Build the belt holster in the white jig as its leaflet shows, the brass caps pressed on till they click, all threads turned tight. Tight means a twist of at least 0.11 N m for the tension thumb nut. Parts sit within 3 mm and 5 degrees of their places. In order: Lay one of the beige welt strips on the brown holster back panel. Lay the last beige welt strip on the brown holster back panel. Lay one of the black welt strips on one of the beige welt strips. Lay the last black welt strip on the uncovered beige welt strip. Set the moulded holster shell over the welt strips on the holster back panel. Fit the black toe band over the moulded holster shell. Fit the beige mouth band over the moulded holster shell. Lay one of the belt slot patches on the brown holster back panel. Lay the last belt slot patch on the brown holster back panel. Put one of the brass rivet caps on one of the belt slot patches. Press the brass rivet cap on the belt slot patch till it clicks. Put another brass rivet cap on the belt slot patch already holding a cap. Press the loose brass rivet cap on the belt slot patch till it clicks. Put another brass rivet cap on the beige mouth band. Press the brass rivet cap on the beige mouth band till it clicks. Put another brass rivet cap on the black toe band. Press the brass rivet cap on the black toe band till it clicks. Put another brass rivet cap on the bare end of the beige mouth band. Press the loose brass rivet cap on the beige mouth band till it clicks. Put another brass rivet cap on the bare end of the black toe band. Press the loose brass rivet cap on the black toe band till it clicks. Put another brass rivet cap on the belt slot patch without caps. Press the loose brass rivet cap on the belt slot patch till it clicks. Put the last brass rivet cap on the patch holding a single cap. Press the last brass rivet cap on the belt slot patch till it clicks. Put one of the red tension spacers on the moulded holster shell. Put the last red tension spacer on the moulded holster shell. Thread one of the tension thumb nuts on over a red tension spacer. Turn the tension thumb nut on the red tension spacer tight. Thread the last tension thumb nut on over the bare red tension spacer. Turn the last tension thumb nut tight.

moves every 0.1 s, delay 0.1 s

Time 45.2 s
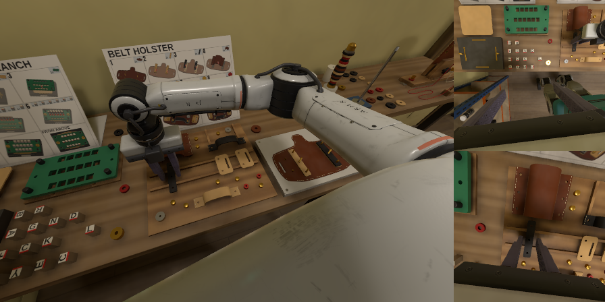C552 R460617315500600500595500531036e535551325 L409546249500600500590500544128e379512189 E475552

R500504500
hold
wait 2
R500499500500500500464
hold
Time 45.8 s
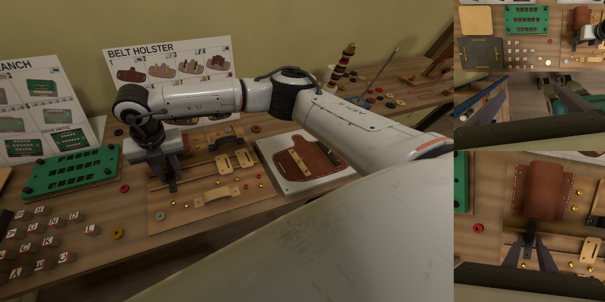C552 R460619314500600500595500531036e535552325 L409546249500600500590500544128e379512189 E475552

hold
hold
hold
hold
R500498500
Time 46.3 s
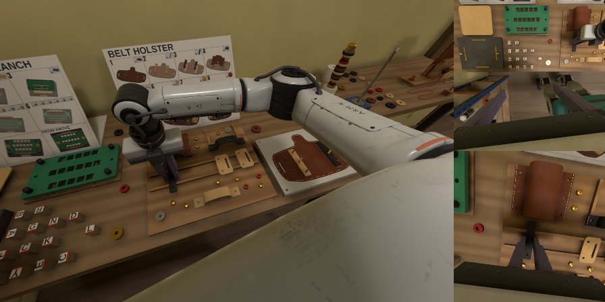C552 R460619314500600500595500531021e535552325 L409546249500600500590500544128e379512189 E475552

R500494500
R500486500
R500477500
R508471501
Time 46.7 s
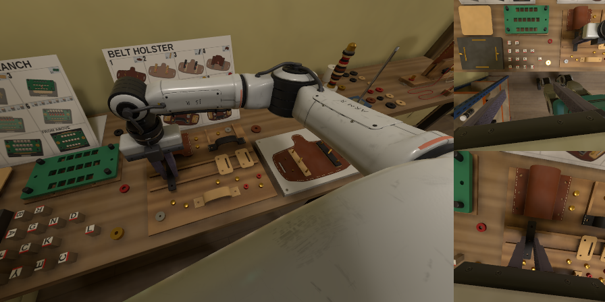C552 R460614314500600500595500531021e535551325 L409546249500600500590500544128e380512189 E475552

R521470503
R537477505
R551489507
R559498508
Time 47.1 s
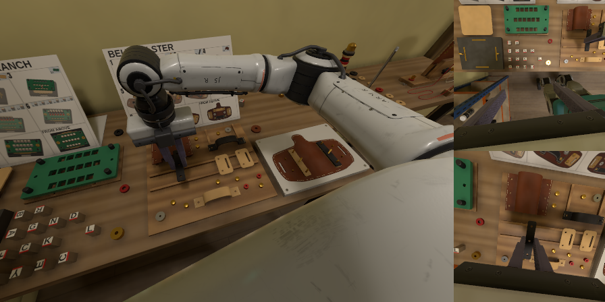C552 R472603316499600501595500531021e543545328 L409546249500600500590500544128e380512189 E475552

R562501507
R562501507
R562501508
R562501508
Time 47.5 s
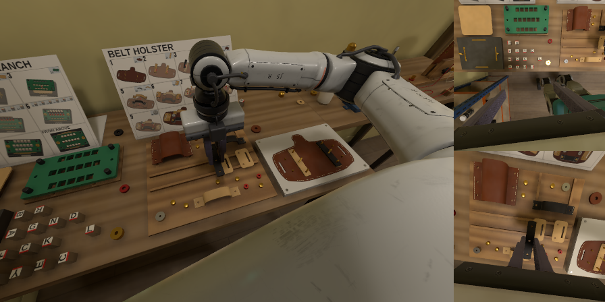C552 R499603320499600500595500531021e570546329 L409546249500600500590500544128e379512189 E475552

R562501507
R562501507
R562501508
R562501508
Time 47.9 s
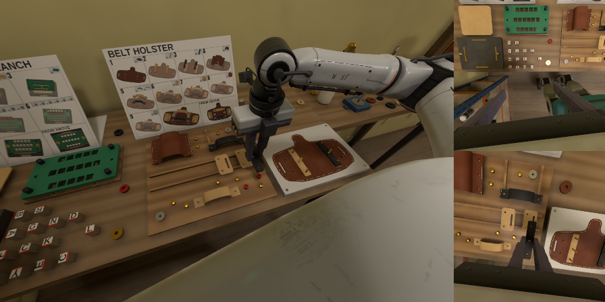C552 R526603324499600500595500531021e597545321 L409546249500600500590500544128e379512189 E475552

R562500508
R560501508
R556503507
R543507505
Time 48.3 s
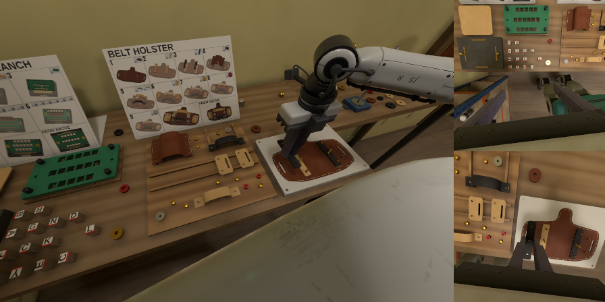C552 R552604327500600500595500531021e620541302 L409546249500600500590500544128e379512189 E475552

R524512503
R510513502
R503509501
hold
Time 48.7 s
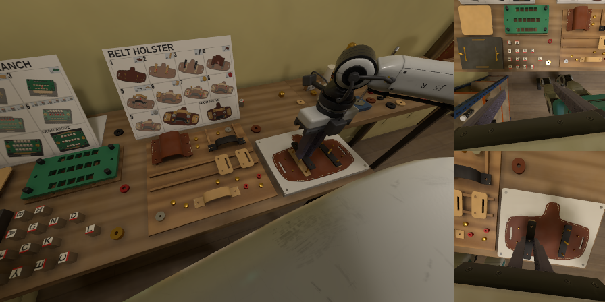C552 R562608329500600500595500531021e628538292 L409546249500600500590500544128e380512189 E475552

R500501500
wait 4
R500501500
R500504499
R501509499
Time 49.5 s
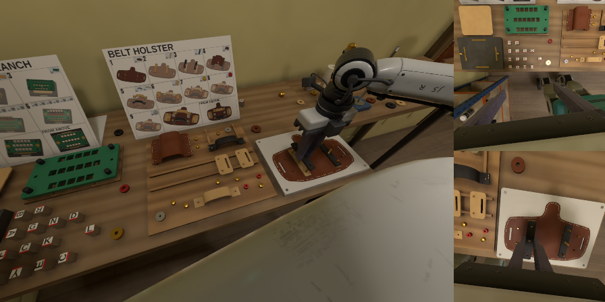C552 R562609329500600500595500531021e628538292 L409546249500600500590500544128e379512189 E475552

R501513500
R500514500
R499513500
R500509501
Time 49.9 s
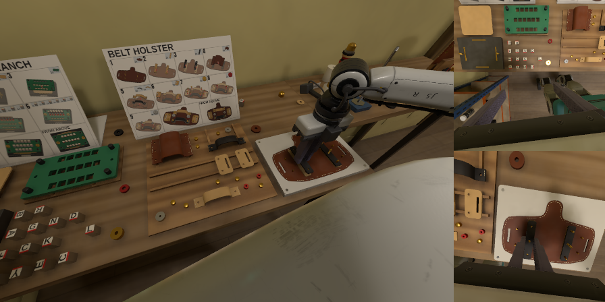C552 R562614328500600500595500531021e627539292 L409546249500600500590500544128e379512189 E475552

R500505500
hold
hold
hold
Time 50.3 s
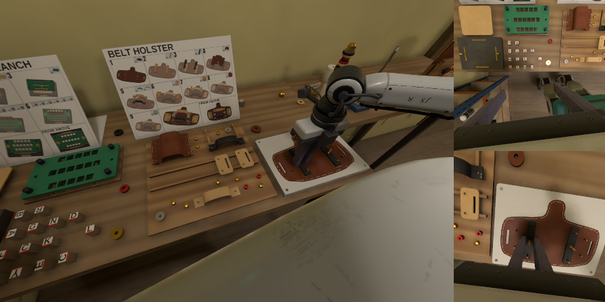C552 R562617328500600500595500531021e627539292 L409546249500600500590500544128e379512189 E475552

R501500500500499500540
R501500500500500500540
R500500500500500500540
R500500500500500500540
R500500500500500500540
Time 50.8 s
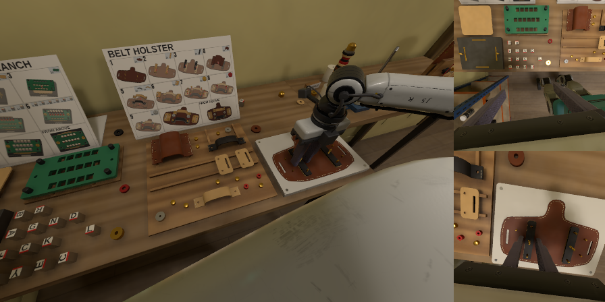C552 R562617328500600500595500531044e627539292 L409546249500600500590500544128e379512189 E475552

R500500500500500500531
hold
hold
R500498500
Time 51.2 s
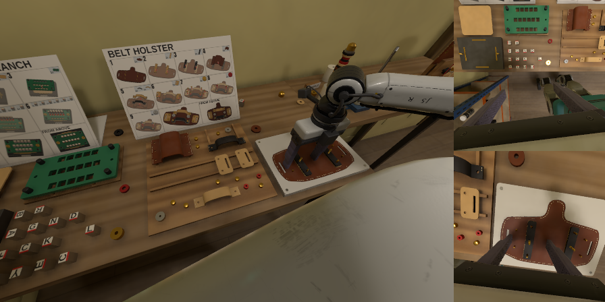C552 R562617328500600500595500531092e627539292 L409546249500600500590500544128e379512189 E475552

R500493500
R499485500
R499476500
R489473501
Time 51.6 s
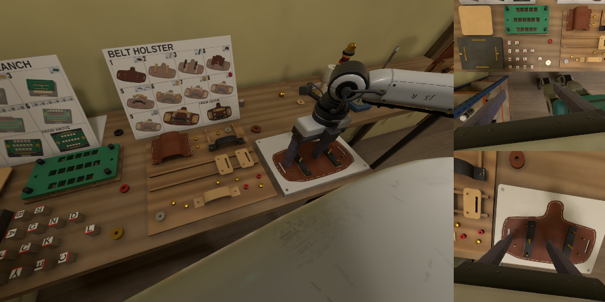C552 R562613328500600500595500531092e627538292 L409546249500600500590500544128e379512189 E475552

R471477503
R454485506e471508542
R444494508
R439499508
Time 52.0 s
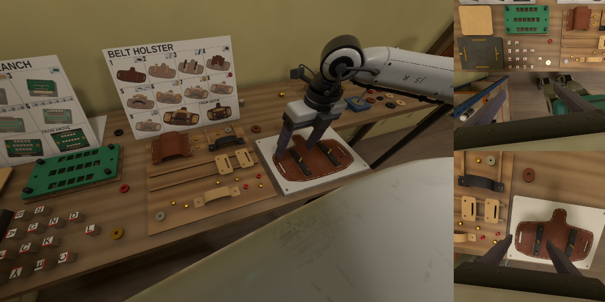C552 R551604330500600500595500531092e620540302 L409546249500600500590500544128e379512189 E475552

R437501507
R437500507
R437500507
R437500507e443503524
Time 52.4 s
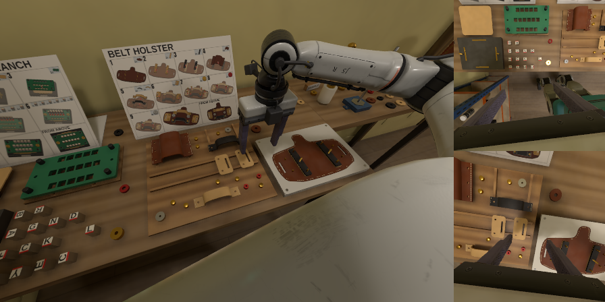C552 R524603333501600500595499531092e597545321 L409546249500600500590500544128e379512189 E475552

R437500507e440498519
R437500508
R437500508
R437500508
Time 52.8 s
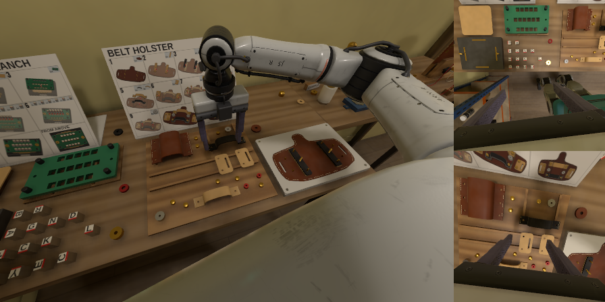C552 R496603336501600499595499531092e570544330 L409545249500600500590500544128e380511189 E475552

R436500508
R438501508
R442503507
R455507506
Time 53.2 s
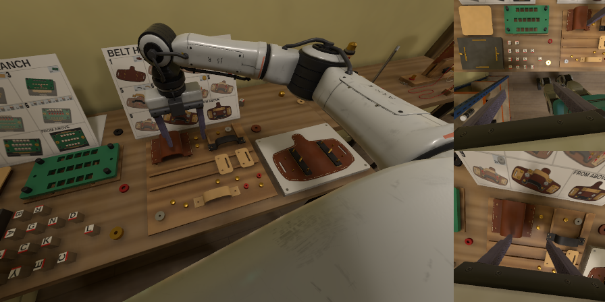C552 R472603338501600499595499531092e542543328 L409545249500600500590500544128e380511189 E475552

R474513504
R489514503
R497510502
hold
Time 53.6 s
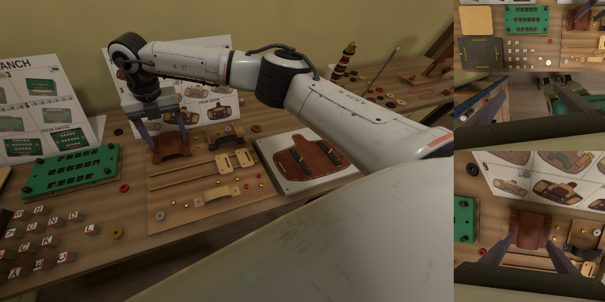C552 R455607340501600499595499531092e528544323 L409545249500600500590500544128e380511189 E475552

R500502501
hold
hold
hold
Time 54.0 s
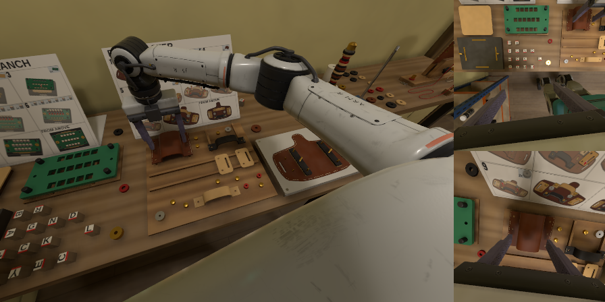C552 R455609340500600500595500531092e528545323 L409545249500600500590500544128e380511189 E475552

hold
R500501502
R499504505
R498509508
R497513509
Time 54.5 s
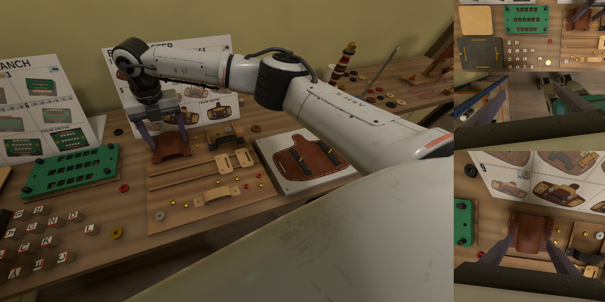C552 R455610342500600500595500531092e527545323 L409545249500600500590500544128e380511189 E475552

R497516507
R498516503
R500511501
R500505500
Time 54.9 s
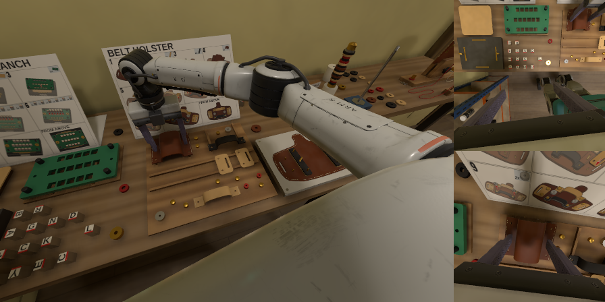C552 R454616344500600500595500531092e525547321 L409545249500600500590500544128e380511189 E475552

hold
hold
hold
R500500500500501500460
R500500500500501500460
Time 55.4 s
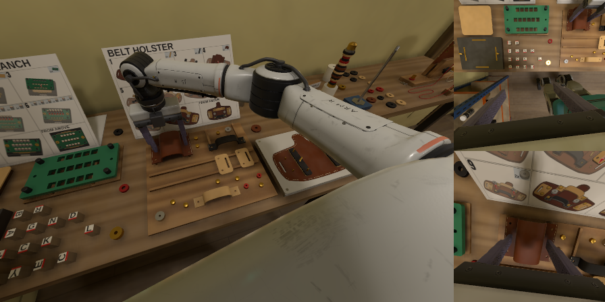C552 R454617344500600500595500531092e525548321 L409545249500600500590500544128e380511189 E475552

R500500500500500500460
hold
R500500500500500500460
R500500500500500500490
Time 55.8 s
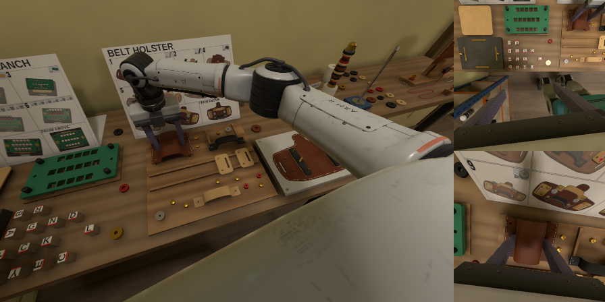C552 R454617344500600500595500531073e525548321 L409545249500600500590500544128e380511189 E475552

R500497500500500500490
R500493500500500500490
R500485500
R500475500
R509471499
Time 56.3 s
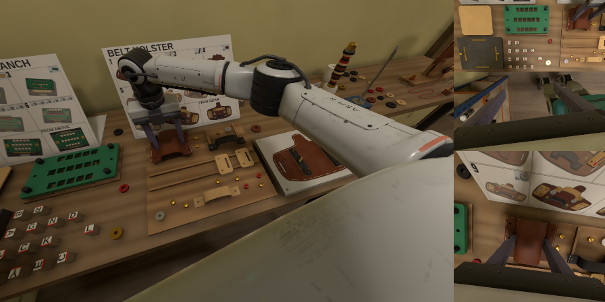C552 R454615344500600500595500531073e526546322 L409545249500600500590500544128e380511189 E475552

R526472498
R542480496
R555491494
R562499493
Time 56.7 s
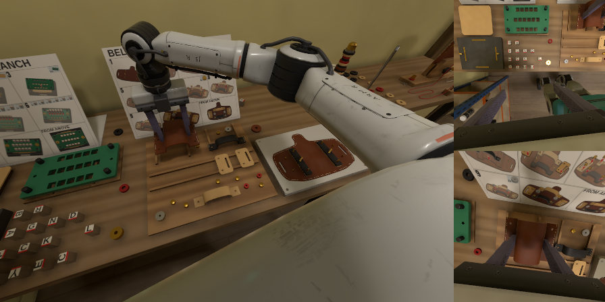C552 R464602343500600501595500531073e537542327 L409545249500600500590500544128e380511189 E475552

R564500493
R564500493
R564501493
R565501493
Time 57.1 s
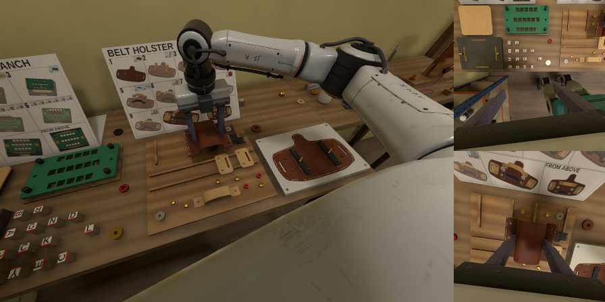C552 R488602341499600501595500531073e566544330 L409545249500600500590500544128e380511189 E475552

R565501493
R564501493
R564501493
R564501493
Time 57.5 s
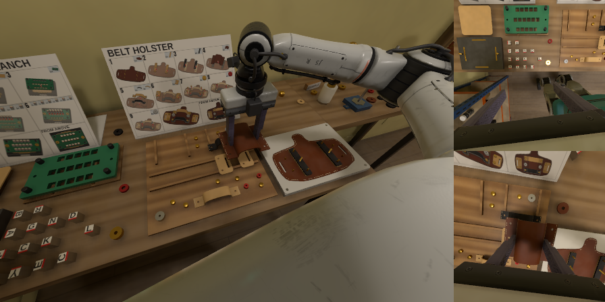C552 R519602338499600501595500531073e593544323 L409545249500600500590500544128e380511189 E475552

R564500493
R564500493
R563500493
R561500494
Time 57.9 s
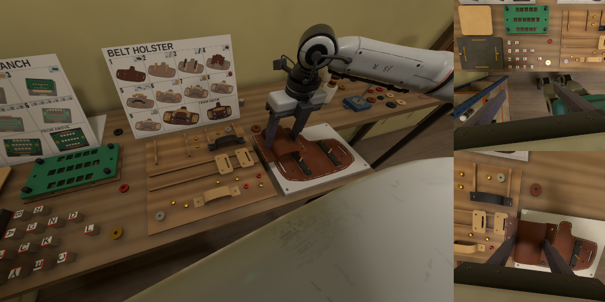C552 R547602335500600500595500531073e617541306 L409545249500600500590500544128e380511189 E475552

R558501494
R547505495
R530510497
R515511499
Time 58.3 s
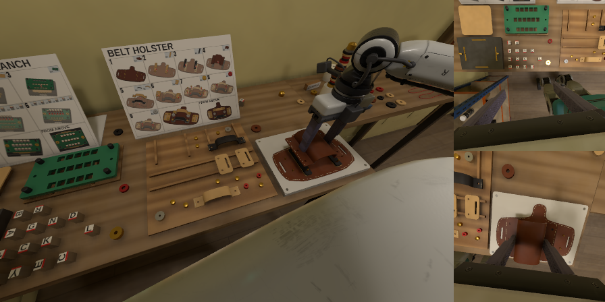C552 R572603333499600500595501531073e630536286 L409545249500600500590500544128e379511189 E475552

R505507500
R501503500
hold
hold
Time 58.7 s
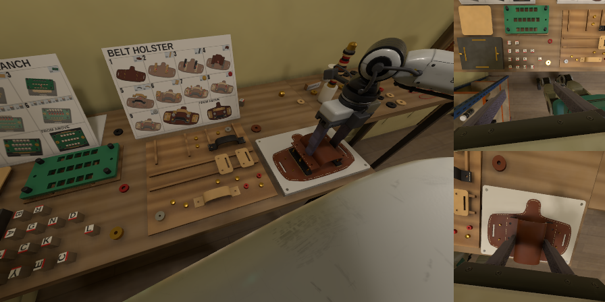C552 R576606333500600500595500531073e632535283 L409545249500600500590500544128e380511189 E475552

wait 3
R500502500
R500504500
R500508500
R500511500
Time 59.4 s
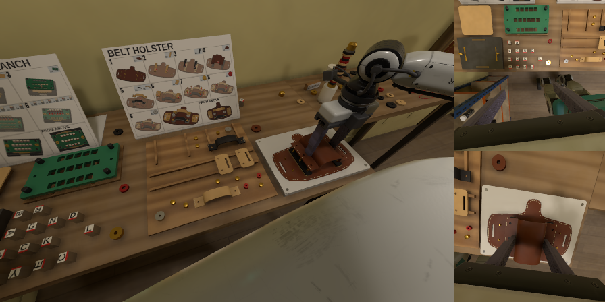C552 R576607333500600500595500531073e632535283 L409545249500600500590500544128e380511189 E475552

R500513500
R500513500
R500509500
R500504500
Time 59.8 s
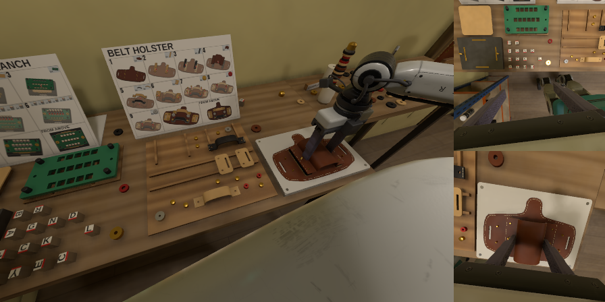C552 R576612333500600500595500531073e632535284 L409545249500600500590500544128e380511189 E475552

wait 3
R500500500500500500510
R500500500500500500507
hold
hold
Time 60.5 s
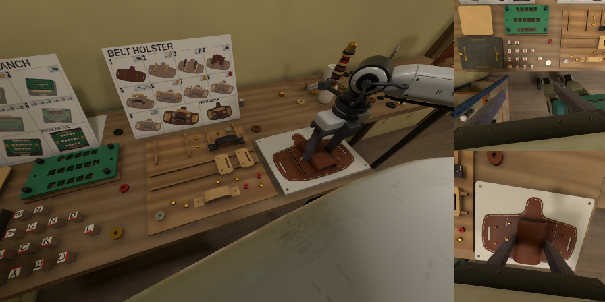C552 R576614333500600500595500531073e632535284 L409545249500600500590500544128e380511189 E475552

hold
hold
R500497500
R500493500
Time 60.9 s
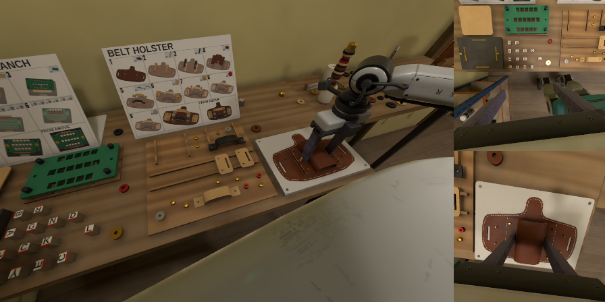C552 R576614333500600500595500531080e631535284 L409545249500600500590500544128e380511189 E475552

R498485500
R495476501
R482476503
R463484506
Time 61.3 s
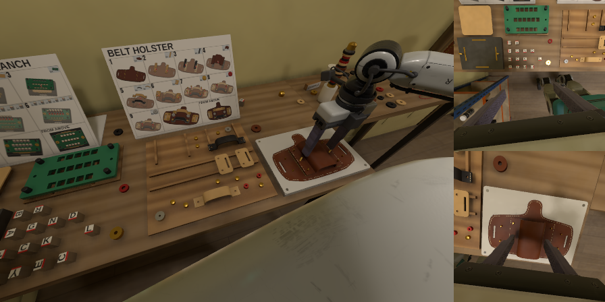C552 R575607333500600500595500531080e631535284 L409545249500600500590500544128e380511189 E475552

R448492510e474511547
R440497512e465510552
R436500511
R436501511
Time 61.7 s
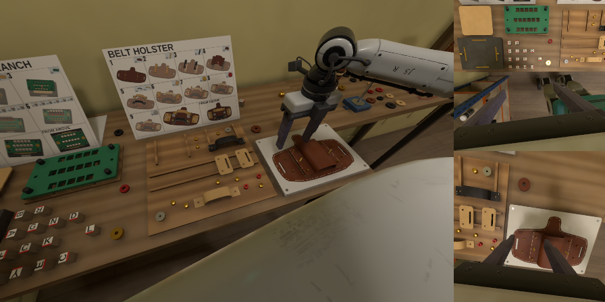C552 R550603337500600500595500531080e620540302 L409546249500600500590500544128e379512189 E475552

R435500511
R435500511
R437501511
R440502510501500501500
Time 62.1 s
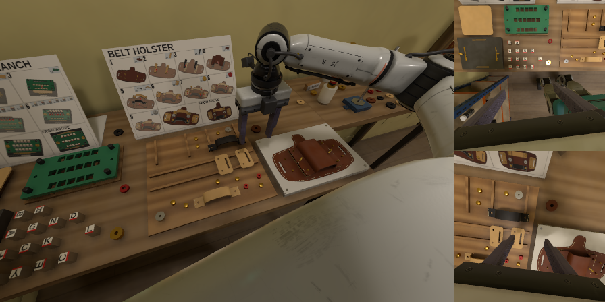C552 R522603342501600499595499531080e597544321 L409546249500600500590500544128e380512189 E475552

R452506508
R471513505
R487515503
R497510502
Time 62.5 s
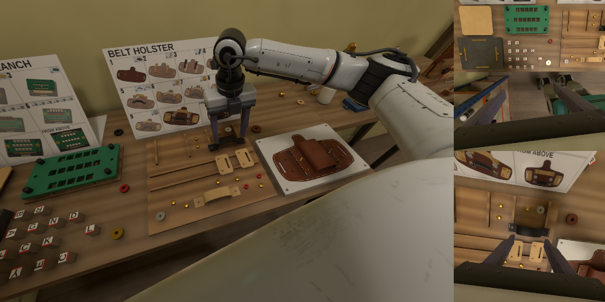C552 R505607344501600500595500530080e578547328 L409546249500600500590500544128e380512189 E475552

R500504500
hold
hold
hold
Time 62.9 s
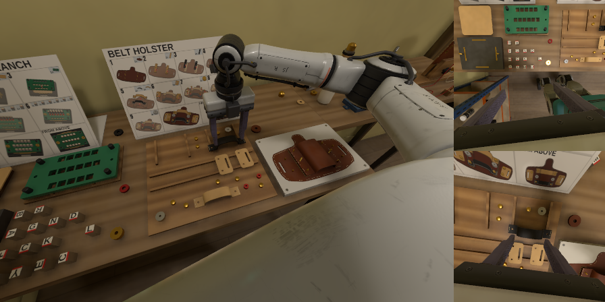C552 R504609345500600500595500530080e577548328 L409546249500600500590500544128e380512189 E475552

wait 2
R499502502500500500516
R499505505
R498509508
R497513509
